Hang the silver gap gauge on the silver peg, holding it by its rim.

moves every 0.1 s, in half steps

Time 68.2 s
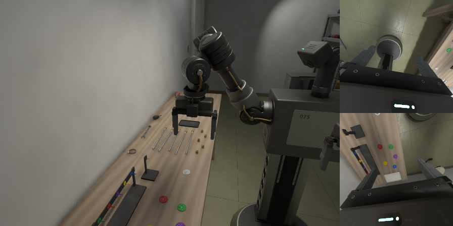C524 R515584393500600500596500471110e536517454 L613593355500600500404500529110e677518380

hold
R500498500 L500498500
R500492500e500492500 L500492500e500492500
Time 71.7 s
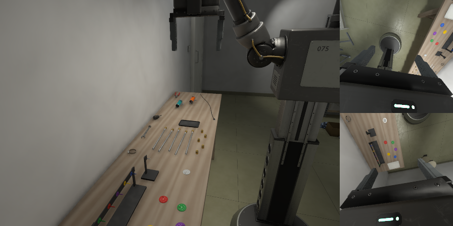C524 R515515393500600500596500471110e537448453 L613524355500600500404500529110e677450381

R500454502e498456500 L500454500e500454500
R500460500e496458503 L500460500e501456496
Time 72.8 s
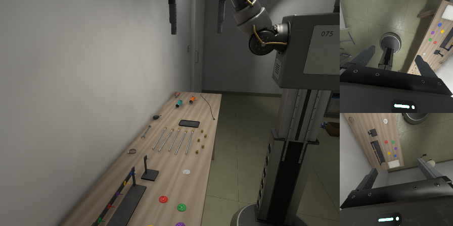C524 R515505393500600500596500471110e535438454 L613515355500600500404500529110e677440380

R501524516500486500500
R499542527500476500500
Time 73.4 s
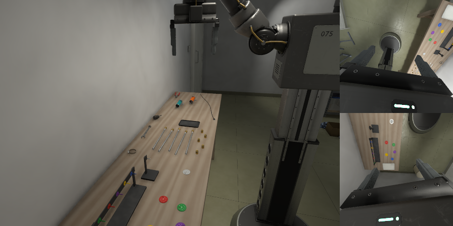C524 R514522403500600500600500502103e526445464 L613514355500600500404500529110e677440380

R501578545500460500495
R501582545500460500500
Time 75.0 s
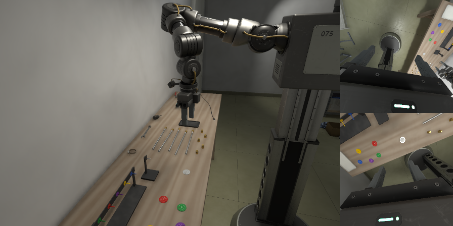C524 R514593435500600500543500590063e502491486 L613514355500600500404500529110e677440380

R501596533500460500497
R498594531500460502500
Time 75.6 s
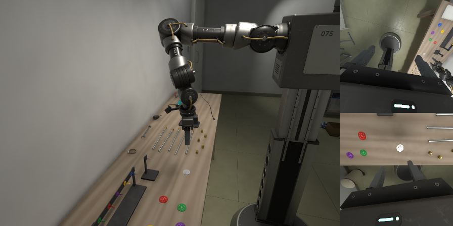C524 R514622444500600501504499600060e499507485 L613514355500600500404500529110e677440380

R500596520498460500500
R500594518498458500500
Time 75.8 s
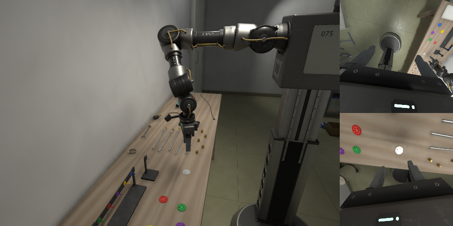C524 R514631446500600500490500600060e499514485 L613514355500600500404500529110e677440380

R500594518500458502500
R501594514500458502500
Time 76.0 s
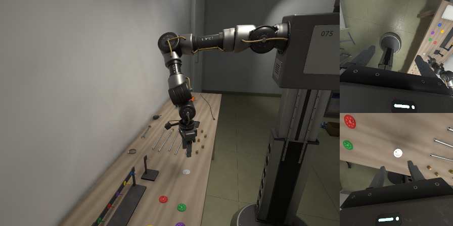C524 R514640447500600501476500597060e499521485 L613514355500600500404500529110e677440380

R502594512500462500500
R499588506498472500500
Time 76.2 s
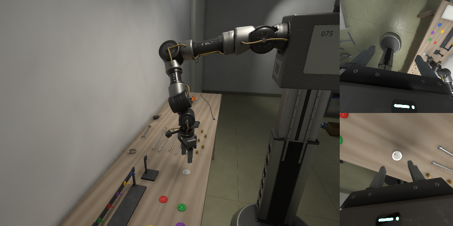C524 R514649448501600500464500593060e500529485 L613514355500600500404500529110e677440380

R499580506498484500500
R501562504
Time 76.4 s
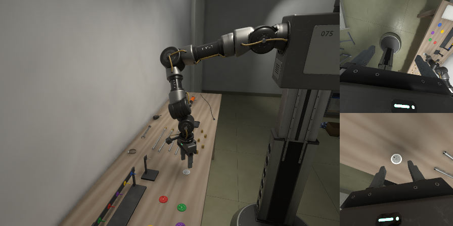C524 R514657449501600500460500592060e501536485 L613514355500600500404500529110e677440380

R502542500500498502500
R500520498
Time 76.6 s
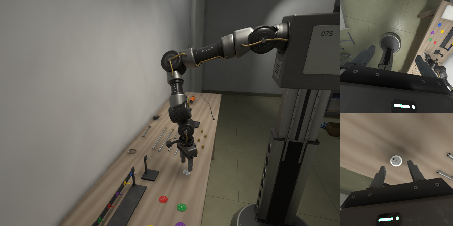C524 R514661449500600500459500591060e502540485 L613514355500600500404500529110e677440380

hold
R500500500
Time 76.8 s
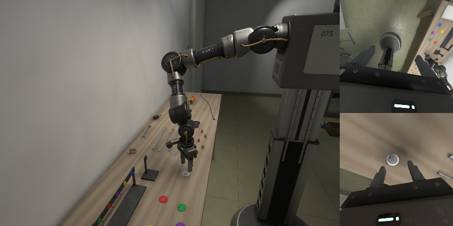C524 R514661449500600500459500591060e502541485 L613514355500600500404500529110e677440380

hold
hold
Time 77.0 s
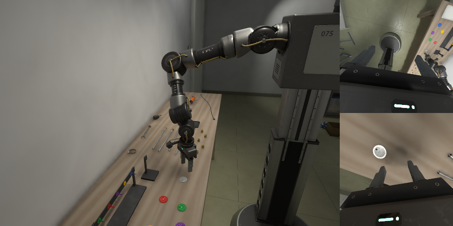C524 R514661449500600500459500591060e502542485 L613514355500600500404500529110e677440380

hold
R496496489500500500492
R491496475500498500500
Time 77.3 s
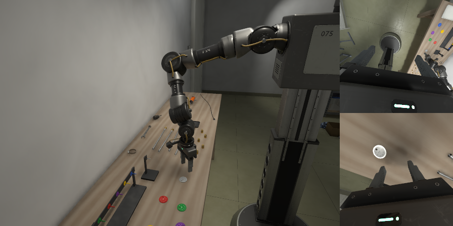C524 R514661448500600500459500591060e502542485 L613514355500600500404500529110e677440380

R482502455
R478512445500498500500
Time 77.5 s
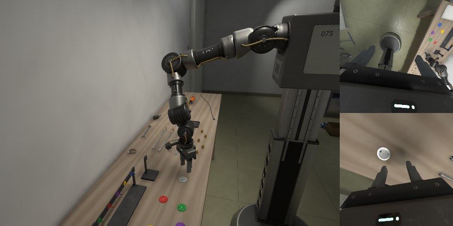C524 R512661445500600500459500591052e503543483 L613514355500600500404500529110e677440380

R479524447500498500500
R486534462
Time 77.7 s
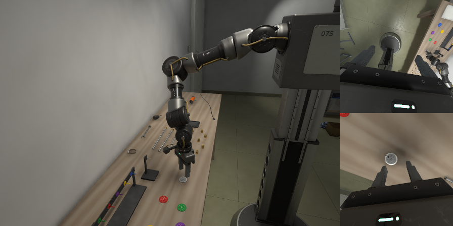C524 R510663439500600500458500591052e504548481 L613514355500600500404500529110e677440380

R491534477
R496526489
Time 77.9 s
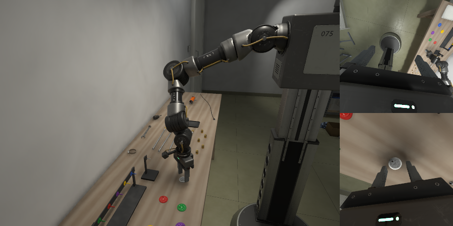C524 R509667436500600500458500591052e505552479 L613514355500600500404500529110e677440380

R500516498
R502510500
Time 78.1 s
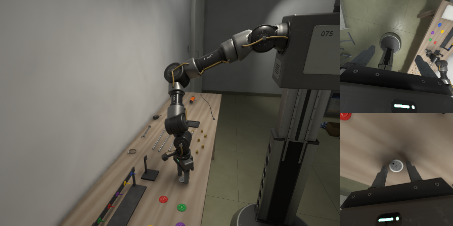C524 R509669436500600500458500591052e505553478 L613514355500600500404500529110e677440380

hold
hold
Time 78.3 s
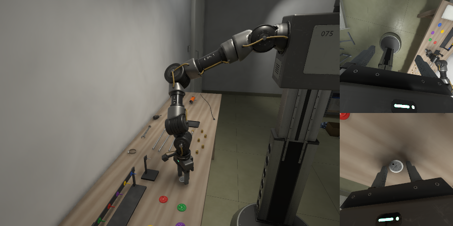C524 R509669436500600500458500591052e506554478 L613514355500600500404500529110e677440380

R500500500
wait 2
R500500500500500500497
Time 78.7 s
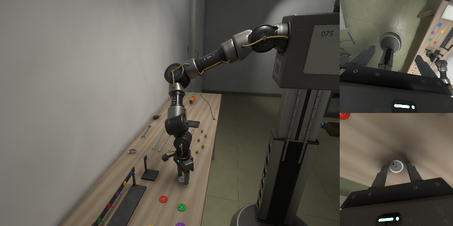C524 R509669436500600500458500591052e506554478 L613514355500600500404500529110e677440380

hold
R500500500500500500497
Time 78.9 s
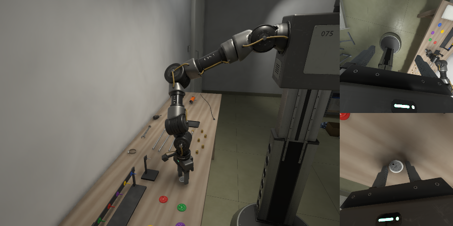C524 R509669436500600500458500591049e506554478 L613514355500600500404500529110e677440380

hold
R500500500500500500497
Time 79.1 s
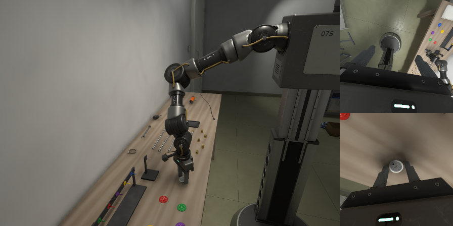C524 R509669436500600500458500591046e506554478 L613514355500600500404500529110e677440380

hold
R500500500500500500497
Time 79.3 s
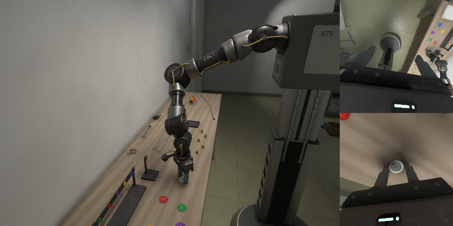C524 R509669436500600500458500591043e506554478 L613514355500600500404500529110e677440380

hold
R500500500500500500497
